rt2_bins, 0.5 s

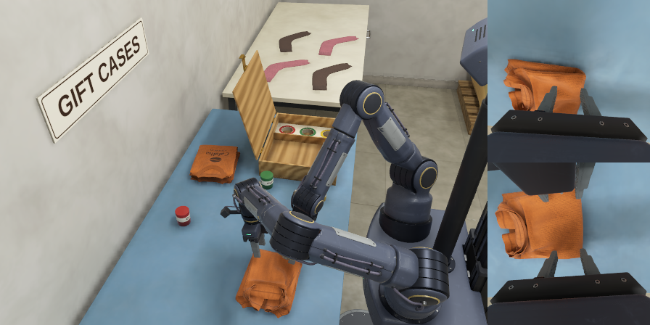R 392 42 73, 15 7 -99, -4 -100 -8, 44. L 503 40 73, -14 7 -99, -5 -100 -7, 45. Base. Camera 280 912 1113, 22 -76 -61, -97 -25 -5

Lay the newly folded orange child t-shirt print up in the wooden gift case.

0 126 111 116 144 129 129 153 126 111 115 142 128 128 151 128 128 128
